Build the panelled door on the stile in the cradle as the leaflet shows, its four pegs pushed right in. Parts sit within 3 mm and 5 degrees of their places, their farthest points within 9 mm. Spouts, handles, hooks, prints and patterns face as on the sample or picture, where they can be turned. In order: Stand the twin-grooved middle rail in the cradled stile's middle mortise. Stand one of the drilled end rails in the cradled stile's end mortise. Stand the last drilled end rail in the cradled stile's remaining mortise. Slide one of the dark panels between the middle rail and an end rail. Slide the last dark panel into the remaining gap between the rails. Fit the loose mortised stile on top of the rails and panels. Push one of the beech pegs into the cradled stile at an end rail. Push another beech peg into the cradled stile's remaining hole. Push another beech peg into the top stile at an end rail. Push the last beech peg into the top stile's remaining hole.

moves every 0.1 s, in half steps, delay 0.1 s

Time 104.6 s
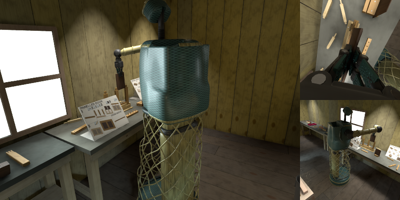C517 R418582753500600502584501445006e537508742

hold
R498498499
hold
R501502498
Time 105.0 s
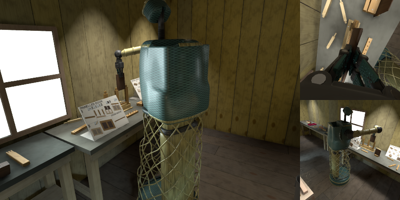C517 R419584753499600500584501445006e538509743

R500516500
R500534500
R498558499e495534507
R500578497
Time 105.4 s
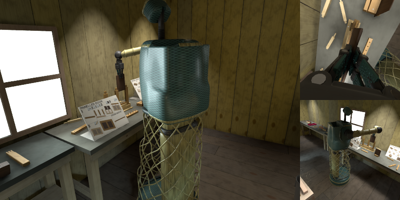C517 R419587754499600501584501445006e537511743

R500592500
R500594500
R501590498
R501586498
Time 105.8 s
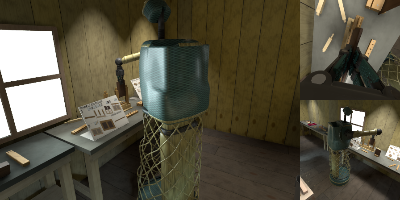C517 R418606754499600500584501445006e535520745

R500568500
R500550500
R501534498
R500524497
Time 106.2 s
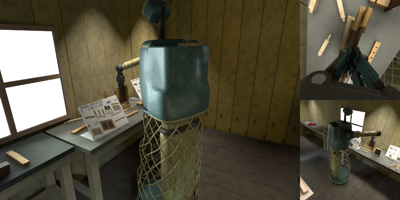C517 R419622754499600500584501445006e533528745

R498510499
hold
hold
R500502500
R500502500500500500524
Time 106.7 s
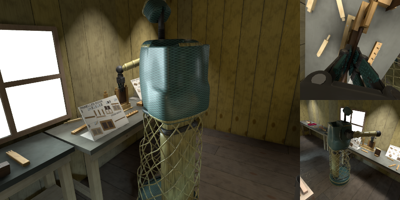C517 R419625754499600501584501445006e533529745

hold
hold
R500498500
hold
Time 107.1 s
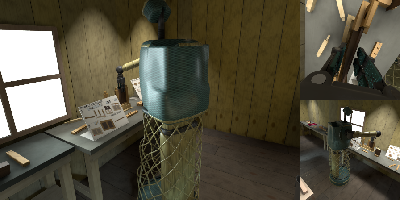C517 R419625754499600501584501445030e533530745

hold
hold
hold
R498482499e504498501
R501464498
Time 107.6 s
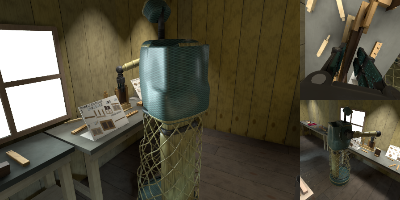C517 R419625754499600501584501445030e533529745

R503440500
R510424500498500499518
R535420503
R562428510
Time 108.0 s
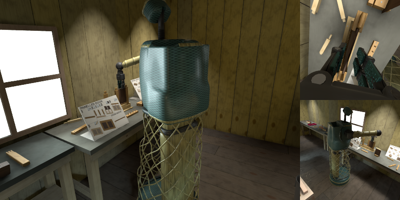C517 R420613754499600500584501445034e536524745

R584452520500500500500
R594478533e591488511
R596506544e591508511
R590524549e583516508
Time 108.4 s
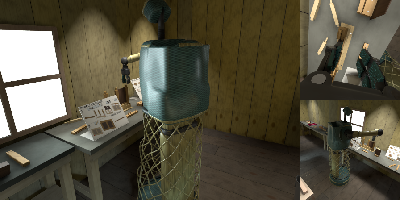C517 R436602758499600501584501445048e553517747

R586538551e575520505
R584542550e569522503
R582548551501502498500e563524501
R578548553e557524499
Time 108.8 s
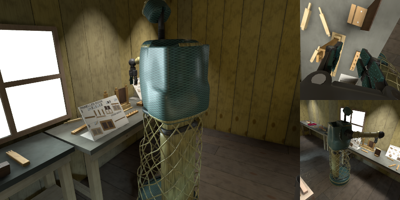C517 R455609769499600500584501445048e570521748

R576552552e556526498
R574554551498502499500e551526497
R567550548e544526497
R557544541
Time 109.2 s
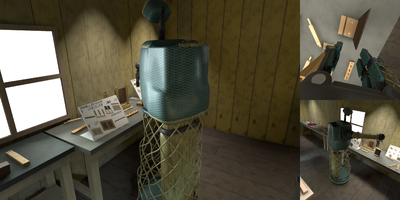C517 R472621780500600500583500444048e582527748

R542534530
R526520519
R513508509
hold
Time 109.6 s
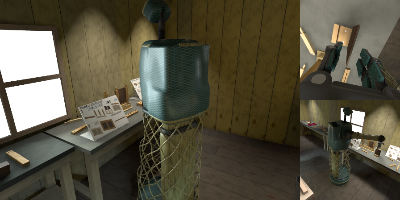C517 R482628788500600500583500444048e588531747

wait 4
R498498499
hold
hold
hold
R502514501500498500500
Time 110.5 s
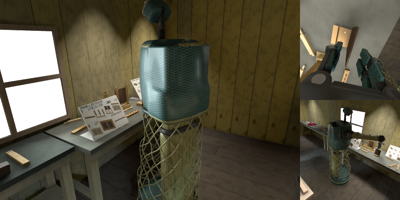C517 R482628788500600500583500444048e588531747

R502532504
R500550503500498500500
R499556502
R500548500
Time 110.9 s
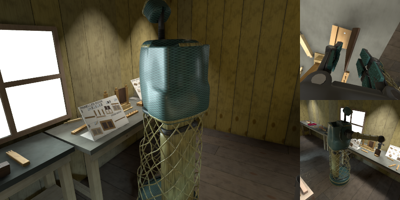C517 R483635789500600500583500445048e587534748

R500534497
R500518497
R498508499
hold
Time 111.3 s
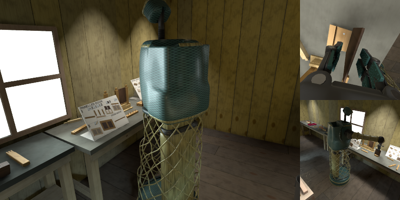C517 R483643789500600500583500445048e585537748

hold
R501498498500500500460
R501498498500500500460
R498500499500500500460
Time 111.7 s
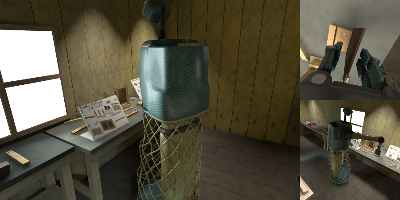C517 R483643789500600500583500445048e585537748

R498500499500500500467
hold
hold
hold
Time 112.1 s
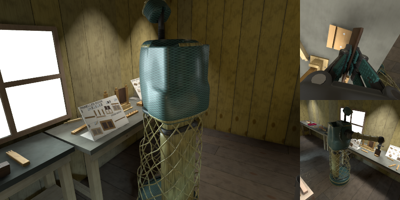C517 R483643789500600500583500445006e585537748

hold
R498482499
R500462497
R496444495
R489434487e510476497
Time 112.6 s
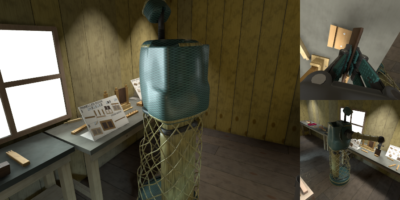C517 R483640789500600500584500445006e586535748

R464434467e493476500
R443440445e473476503
R430442436
R428444432
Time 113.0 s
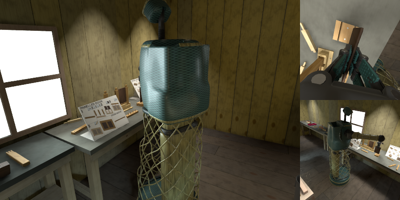C517 R476626782500600500583500445006e585530748

R428440432
R431440431
R430440433
R430442433e447476499
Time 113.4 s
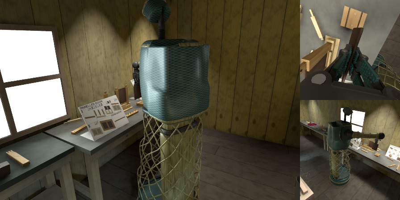C517 R461614768500600500584500445006e575523748

R429442430
R431442431
R430442433
R430442433
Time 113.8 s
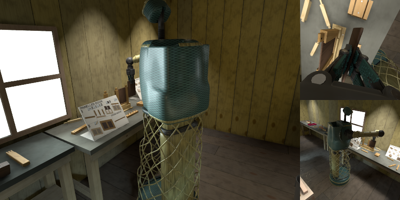C517 R446601753500600500584500445006e563516748

R431442431
R431442431e436472486
R432442430e437474485
R432442430e435470481
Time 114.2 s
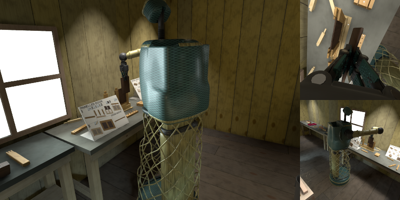C517 R431589738500600500584500445006e549509745

R433442432e435468478
R434442431e436470476
R439446434e437472475
R445452443e446476476
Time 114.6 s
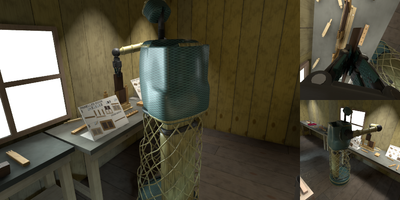C517 R416577723500600500584500445006e534502740

R459464458
R475478473
R489488487
hold
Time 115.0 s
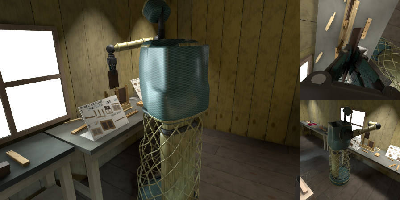C517 R407569714500600500584500445006e525498736

R500500500
hold
hold
hold
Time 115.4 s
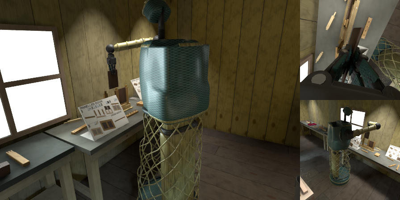C517 R407568714500600500584500445006e524498736

hold
hold
R501500498
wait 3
R487500511499500502500
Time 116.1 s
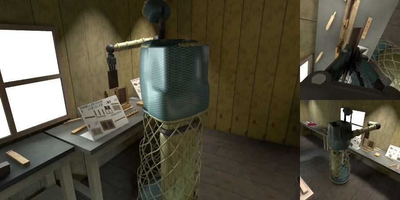C517 R407568713500600500584500445006e524498736

R475502524496500502500
R463504535492500504500
R459506540492500504500
R470516528495500504500
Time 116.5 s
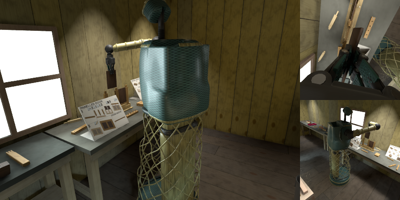C517 R401569719498600495584499445006e522501736

R486528512
R496532502
R500528500
R501524498
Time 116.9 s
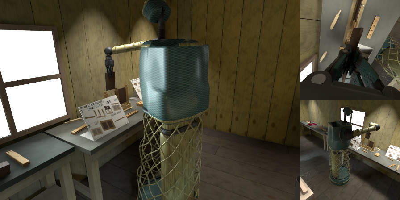C517 R398575722497600494584499445006e519505736

R500522497
R498518499
R500514500
R500508497503500500500
